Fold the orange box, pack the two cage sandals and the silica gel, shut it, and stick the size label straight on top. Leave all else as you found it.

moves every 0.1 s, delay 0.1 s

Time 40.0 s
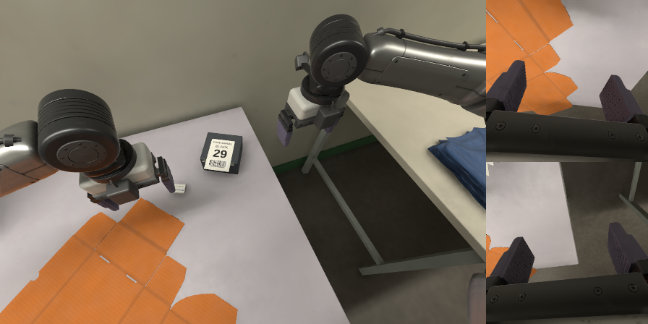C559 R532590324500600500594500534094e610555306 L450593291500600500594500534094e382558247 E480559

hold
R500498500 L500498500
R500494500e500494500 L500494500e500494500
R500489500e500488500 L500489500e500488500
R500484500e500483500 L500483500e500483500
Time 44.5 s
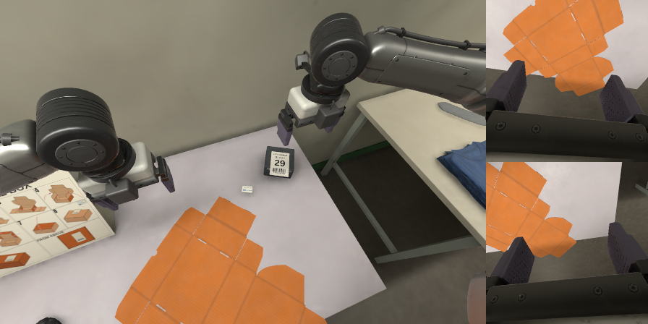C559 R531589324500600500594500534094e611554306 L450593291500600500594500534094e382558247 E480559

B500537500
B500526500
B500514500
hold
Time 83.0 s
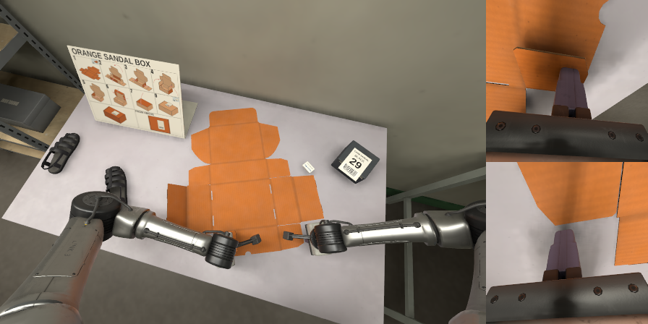C568 R559699255500600500490500599000e626606256 L484695247500600500510500401000e406632267 E500569

hold
hold
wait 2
L500501499
hold
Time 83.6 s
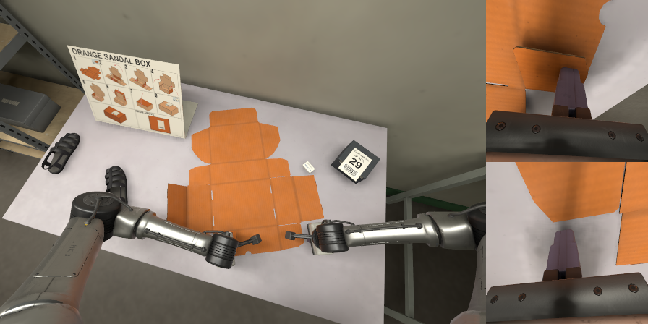C568 R560699255500600500489500599000e626606256 L484695247500600500510500401000e406632267 E500569

hold
hold
R499503500 L501507500
R498506500 L503512500
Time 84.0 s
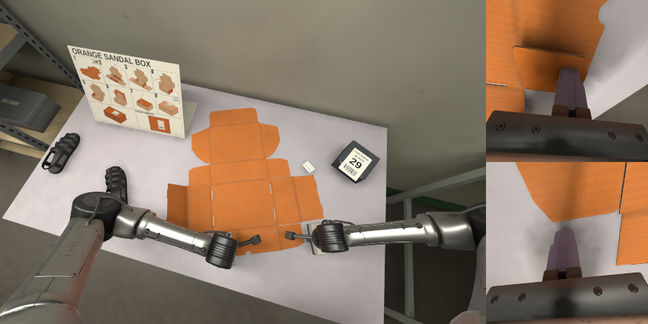C568 R559700255500600500489500599000e626606256 L484696247500600500510500401000e407632266 E500569

R498505500 L502512500
R497502500 L501508500e503500501
R495500499 L500508500
R494501499
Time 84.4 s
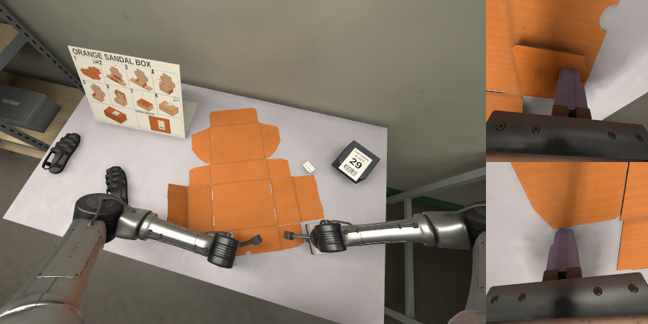C568 R558701255500600500489500599000e625608257 L485698247501600500510500401000e408633266 E500569

R494501499 L500508500
R492500499
R491501498
R491500498
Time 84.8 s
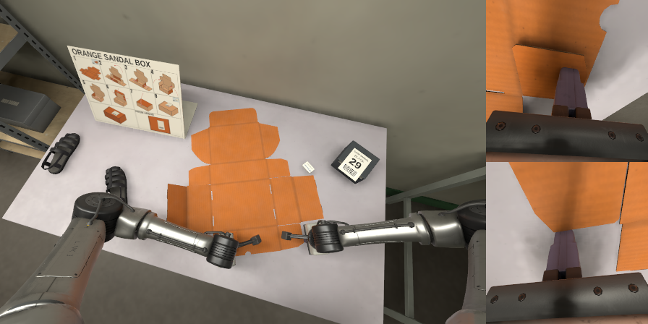C568 R557701255502600500490500599000e623609258 L484698247501600500510500401000e407632266 E500569

R491496498
R491490498
R489483498
R487480498
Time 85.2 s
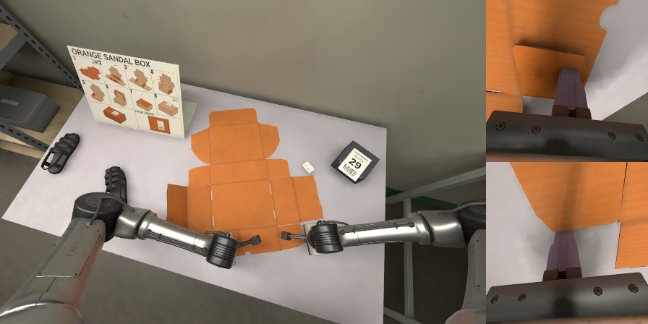C568 R557698255503600500490500599000e624607258 L484698247501600500510500401000e407632266 E500569

R484479498
R483479498
R480481497
R477484497e488503513
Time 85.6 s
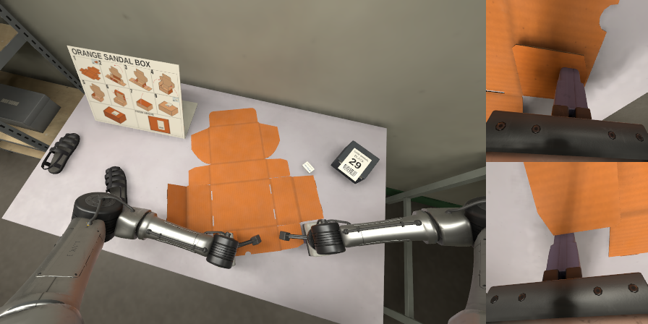C568 R552689254501600500489500599000e624605260 L485698247501600500510500401000e407633266 E500569

R475486497e483506516
R473489497e479510517
R471493497
R470497497
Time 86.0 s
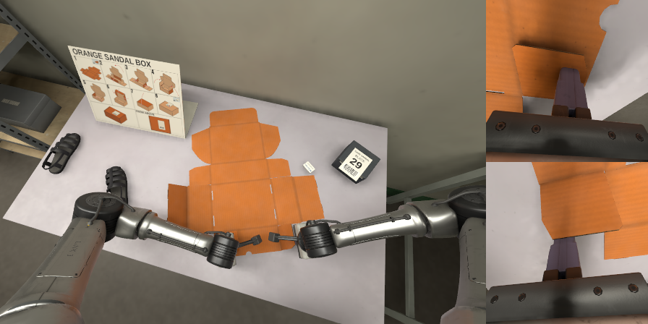C568 R541683253500600500489500599000e615609267 L485698247501600500510500400000e407633266 E500569

R470501497 L500503500
R470505496 L500498500
R471512496 L498493500
R472519497 L497489500
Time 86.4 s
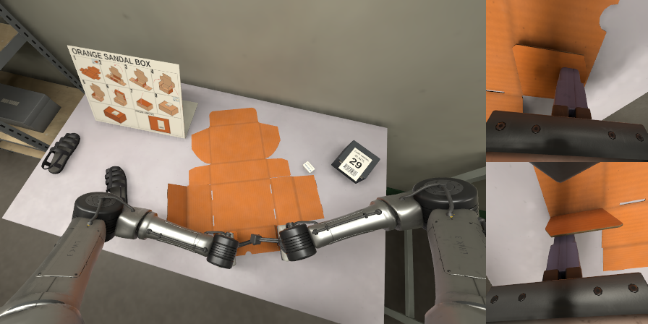C568 R528684252500600500489500599000e603617271 L485697247500600500510500401000e407632267 E500569

R477524497 L497492500
R483526498e480514500
R491523499 L500500500
R495519500
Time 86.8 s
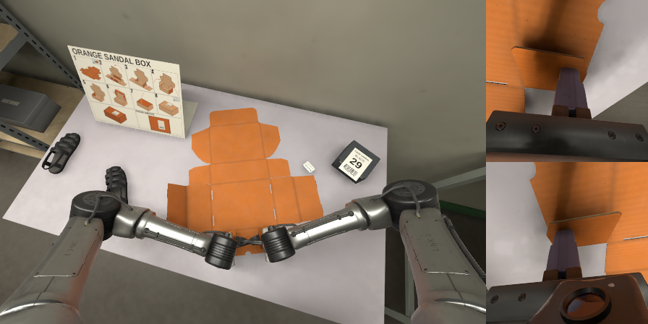C568 R519695251500600500490500599000e594624271 L484695247500600500510500401000e406631267 E500569

R498511500
hold
hold
hold
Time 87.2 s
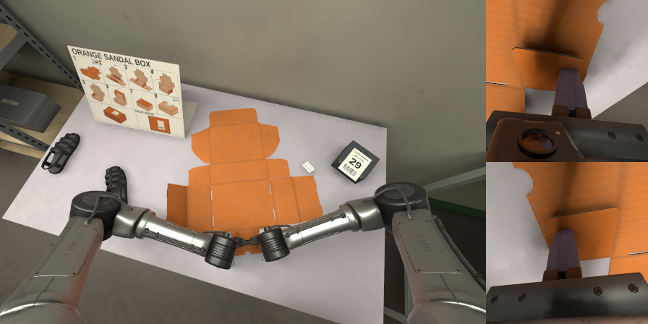C568 R518698251500600500489500599000e593625271 L484695247500600500510500401000e406631267 E500569

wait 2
R500501500
R501494500 L500500500
R503485500 L500497500
R505473501 L499483500
R505465501 L497469500
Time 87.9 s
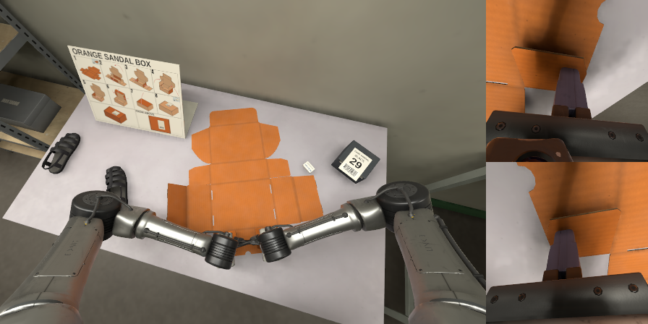C568 R519694251500600500490500599000e595623272 L484694247500600500510500401000e406631268 E500569

R503467500 L496467500
R502472502500500500540 L496472501500500500540
R502470509500500500540e504482511 L496470510500500500540
R502467520500500500540e504476515 L495466522500500500540
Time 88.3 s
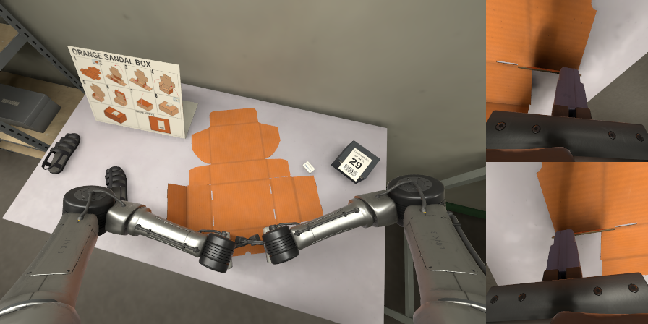C568 R520682251500600500489500599000e597619274 L482682247500600500510500401000e404628270 E500569

R499472536500500500540 L493472539500500500540
R497481548500500500540 L492482550500500501540e486469517
R496491555500500500540 L491492557499500501540e487470514
R496497558500500500540 L492497561500500500540e489474511
